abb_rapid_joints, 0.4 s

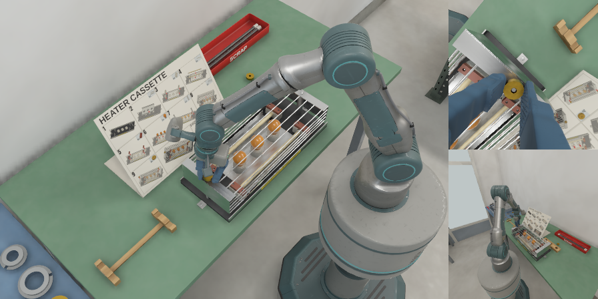R joints -43 23 111 -2 40 104, 421 352 131, 11 6 -99, 86 50 12, 28. Torso joints 173. Base. Camera -171 858 1347, 41 -41 -82, -72 -69 -2
MoveAbsJ [-42.7,22.7,110.6,-2.4,39.7,104.4], vmax, fine, tool0;
g_MoveTo 27.7;
Set_torso [172.9];
Set_base [0.0,0.0,0.0];

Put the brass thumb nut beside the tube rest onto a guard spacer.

MoveAbsJ [-44.0,23.9,109.0,-9.2,44.7,166.4], vmax, fine, tool0;
g_MoveTo 18.5;
Set_base [-0.1,0.0,0.0];
